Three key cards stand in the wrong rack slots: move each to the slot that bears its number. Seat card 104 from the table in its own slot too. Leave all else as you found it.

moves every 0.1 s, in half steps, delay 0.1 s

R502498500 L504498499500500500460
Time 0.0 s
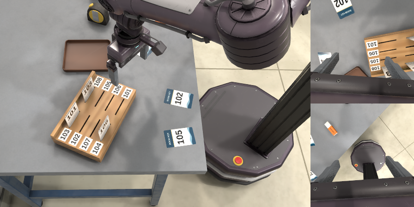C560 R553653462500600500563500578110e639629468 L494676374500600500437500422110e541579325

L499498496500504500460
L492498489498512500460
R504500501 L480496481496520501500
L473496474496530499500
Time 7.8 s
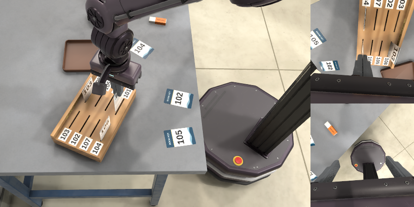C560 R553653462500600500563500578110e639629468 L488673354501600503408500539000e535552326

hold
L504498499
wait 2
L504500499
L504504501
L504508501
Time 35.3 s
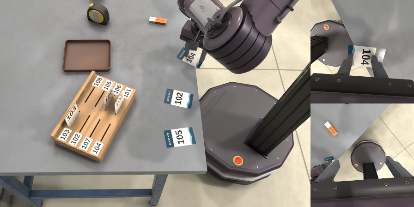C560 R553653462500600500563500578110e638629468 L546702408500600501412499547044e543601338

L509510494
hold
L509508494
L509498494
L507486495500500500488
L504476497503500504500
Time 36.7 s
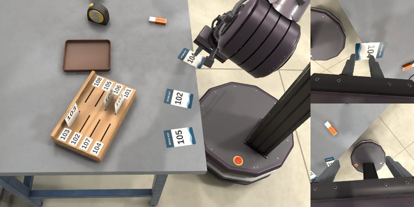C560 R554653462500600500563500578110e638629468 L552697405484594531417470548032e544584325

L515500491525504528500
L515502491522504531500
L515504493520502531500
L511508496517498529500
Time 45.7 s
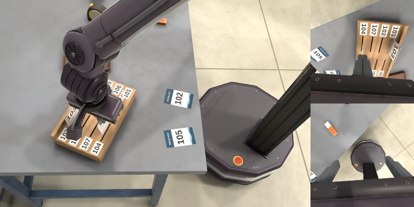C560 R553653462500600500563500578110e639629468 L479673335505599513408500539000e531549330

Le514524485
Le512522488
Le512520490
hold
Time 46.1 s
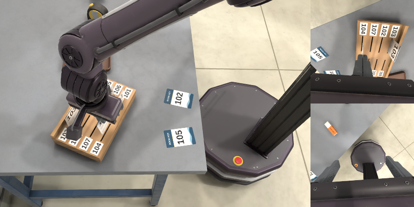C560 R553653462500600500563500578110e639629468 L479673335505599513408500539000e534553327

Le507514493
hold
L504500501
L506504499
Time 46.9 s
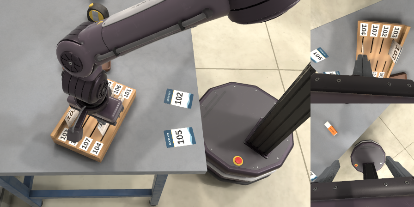C560 R553653462500600500563500578110e639629468 L479675334506599513408500539000e535558325

L506506501
L506506501
L504508499
L504508499
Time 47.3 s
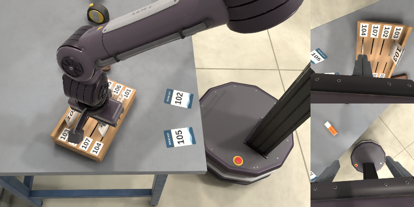C560 R553653462500600500563500578110e639629468 L479677334505599513408500539000e536561325

L506512499
L506516501
L502498500500500500500
L504498499
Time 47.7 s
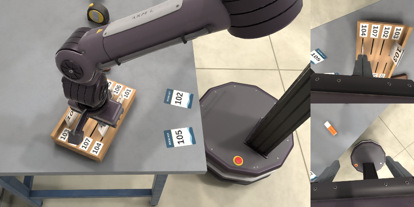C560 R554653462500600500563500578110e639629468 L479677334505599514408500539000e536564325

hold
hold
hold
L504498501498500502500
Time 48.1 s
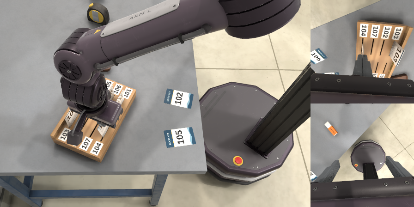C560 R553653462500600500563500578110e639629468 L479677334506599514408500539000e536563325

L504500501
L506502501
L506508501
L504512501498500500500
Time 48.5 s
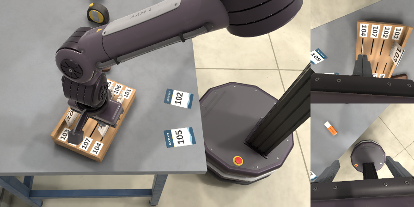C560 R554653462500600500563500578110e639629468 L479677334506599513408500539000e536563325

L504498499500500500500
hold
L502498502
L505498503498500502500
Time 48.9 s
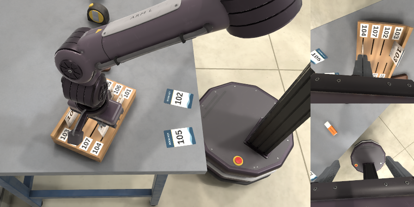C560 R553653462500600500563500578110e638629468 L479678334506599514408500539000e536563325

hold
L506498501
hold
L504490501
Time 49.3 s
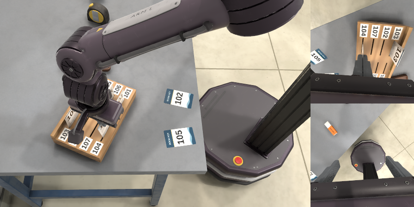C560 R554653462500600500563500578110e639629468 L479677334505599513408500539000e536562325

L504482501
L504478499
L504476499
L508484501
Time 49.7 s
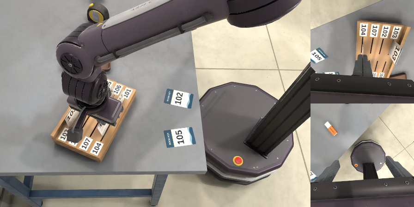C560 R553653462500600500563500578110e639629468 L479675334505599513408500539000e535558325

L506492501
hold
hold
hold
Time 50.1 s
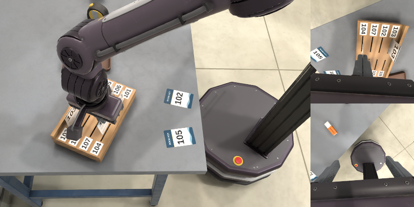C560 R553653462500600500563500578110e639629468 L479673334505599513408500539000e535555326

hold
hold
L508496499
hold
hold
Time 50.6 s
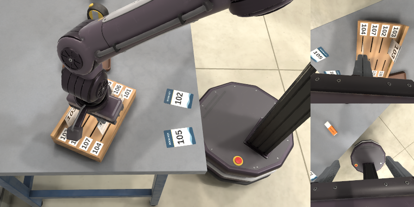C560 R553653462500600500563500578110e639629468 L479673334505599513408500539000e535555326

L506496501
hold
L506498501
L506502499
L506506499
L506508499498500500500
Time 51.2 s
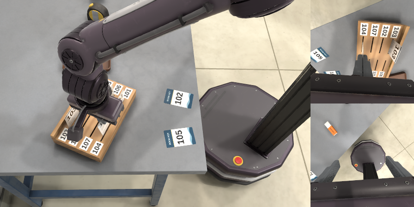C560 R553653462500600500563500578110e639629468 L479674334505599513408500539000e535555326

L504508499
L504508501
L506508501
L506506501
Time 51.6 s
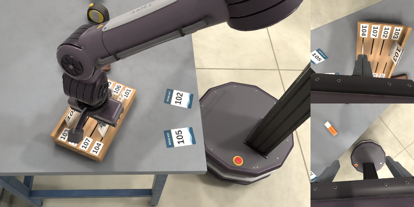C560 R553653462500600500563500578110e639629468 L479677334505599512408500539000e536560325

L506506499
L506510501
L506516501
L504498499
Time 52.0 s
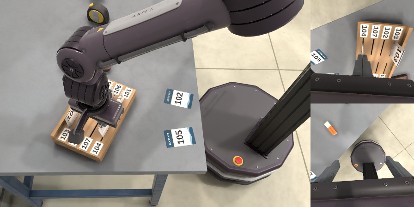C560 R554653462500600500563500578110e639629468 L479677334505599513408500539000e536563325

hold
hold
L506498501
hold
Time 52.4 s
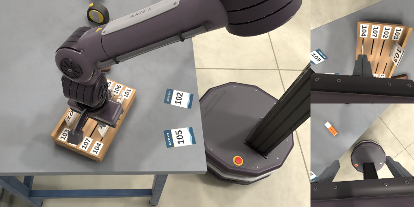C560 R553653462500600500563500578110e638629468 L479677334506599513408500539000e536562325

hold
hold
L506502501
L506508501
L506512501
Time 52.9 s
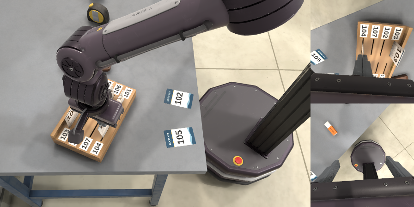C560 R554653462500600500563500578110e639629468 L479677334505599512408500539000e536562325

L506516501
L506498501
hold
hold
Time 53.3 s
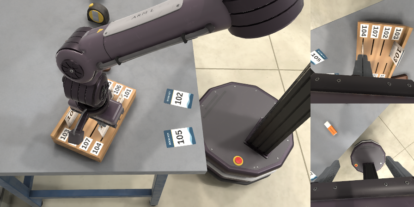C560 R554653462500600500563500578110e639629468 L479677334505599513408500539000e536563325

L504498499
hold
hold
L504490499
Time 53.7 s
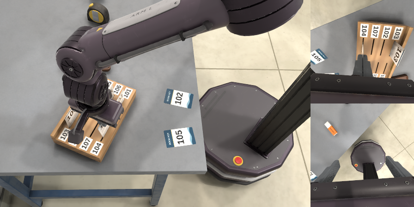C560 R554653462500600500563500578110e639629468 L479677334506599513408500539000e536562325

L504482499
L504476501
L506476501
hold
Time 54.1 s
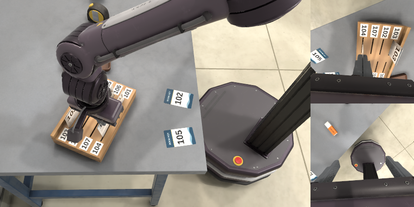C560 R553653462500600500563500578110e639629468 L479675334505599512408500539000e535557326

hold
hold
hold
hold
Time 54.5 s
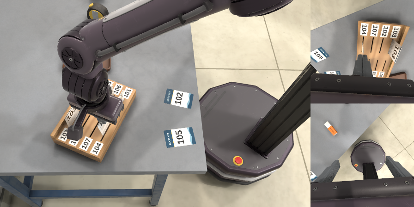C560 R554653462500600500563500578110e639629468 L479674334505599512408500539000e535555326

L506494501492500503500
L506492501485500507500
L506494499481500509500
L504494499483500509500
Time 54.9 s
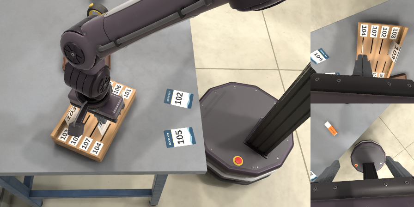C560 R553653462500600500563500578110e639629468 L479673334503600507408500539000e534552326

L504496499490500504500
hold
L504498499
hold
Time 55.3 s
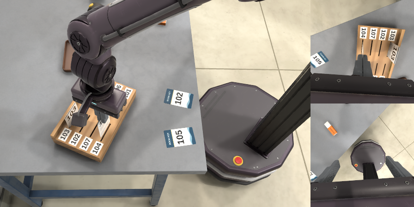C560 R553653462500600500563500578110e639629469 L479673334499600499408500539000e534551327

hold
L504500499
L504506499
L506508499
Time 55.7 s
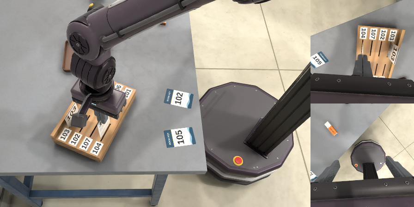C560 R553653462500600500563500578110e639629468 L479674334500600499408500539000e534551327

L504508499
L504508499
L506508501
L504508501
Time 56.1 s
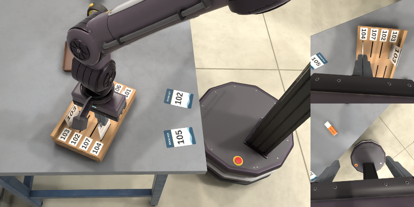C560 R553653462500600500563500578110e639629468 L479676334499600499408500539000e535554326

L504508499
L504508499
L504508501
L504506499
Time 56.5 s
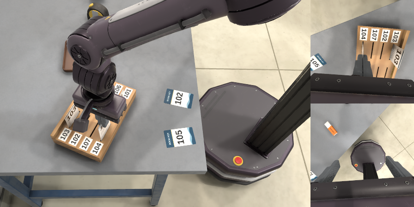C560 R553653462500600500563500578110e639629468 L479679334500600499408500539000e535558325

L504506499
L504508501
L504508501
L506508499
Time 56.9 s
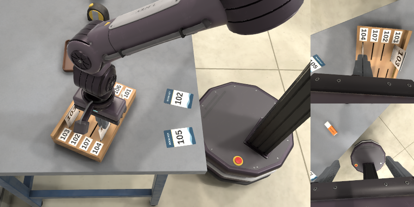C560 R553653462500600500563500578110e639629468 L479681334499600499408500539000e536561325

L506508499
L504508501
L504508501
L504506499
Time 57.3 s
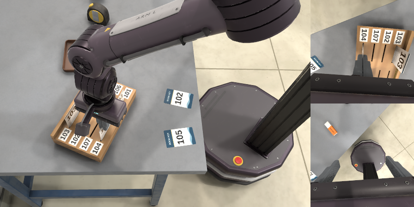C560 R553653462500600500563500578110e639629468 L479684334500600499408500539000e536565325

L504506499
hold
hold
hold
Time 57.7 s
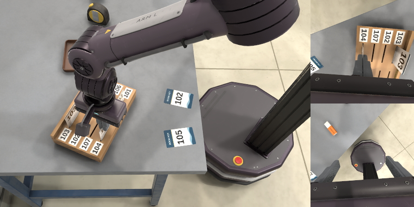C560 R554653462500600500563500578110e639629468 L479684334499600499408500539000e537567325

L506502499
L506498499498500500520
hold
hold
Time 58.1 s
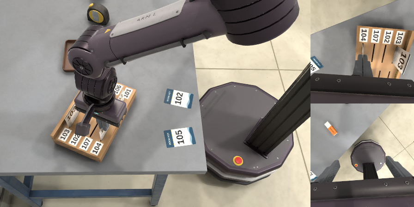C560 R553653462500600500563500578110e639629468 L479684334499600498408500539000e537566325

hold
hold
hold
hold
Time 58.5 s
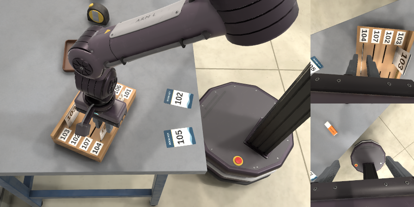C560 R553653462500600500563500578110e639629468 L479684334499600498408500539020e537566325

hold
L504482499
L504466499500500502540
L507454503499500504540
L516450507497500507540
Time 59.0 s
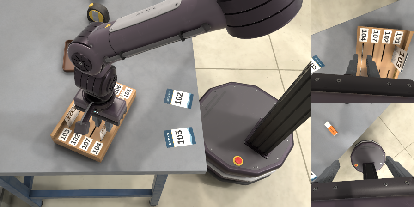C560 R553653462500600500563500578110e639629468 L479681334499600498408500539020e536561325

L533450516494500513540
L552452521491500518540
L561452524492500522540
L559456524492500524540
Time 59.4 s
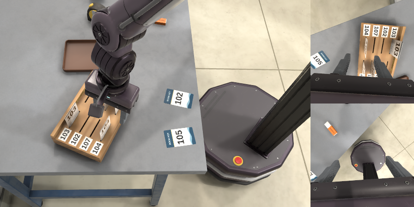C560 R553653462500600500563500578110e639629469 L486670337490599493408493539063e534538330

L546466518493500517533
L528480511494500511500
L513492506
hold
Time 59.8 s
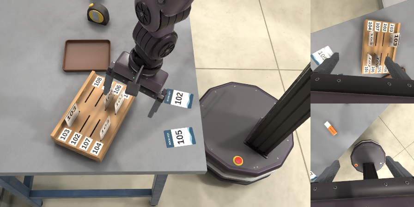C560 R554653462500600500563500578110e639629468 L495663341476596488410482539110e536526333

hold
hold
hold
hold
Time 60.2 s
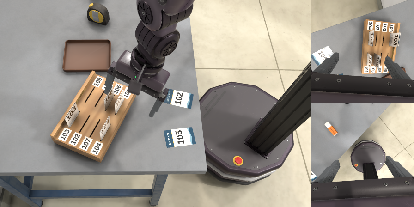C560 R553653462500600500563500578110e639629468 L495663341476596487410482539110e536526333

L500498500
hold
hold
L502500502
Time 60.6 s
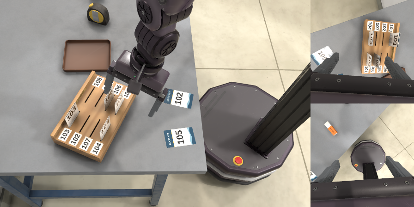C560 R553653462500600500563500578110e639629468 L495663341476596487410482540110e536526333

hold
hold
hold
hold
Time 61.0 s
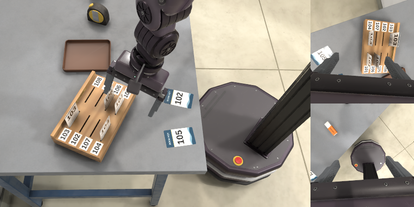C560 R553653462500600500563500578110e639629468 L495663341476596487410482540110e536526333

hold
hold
hold
hold
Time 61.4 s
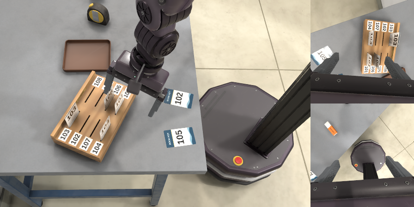C560 R553653462500600500563500578110e639629468 L495663341476596487410482540110e536526333

hold
hold
hold
hold
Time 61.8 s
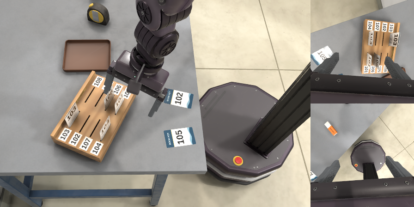C560 R553653462500600500563500578110e639629468 L495663341476596487410482540110e536526333

done
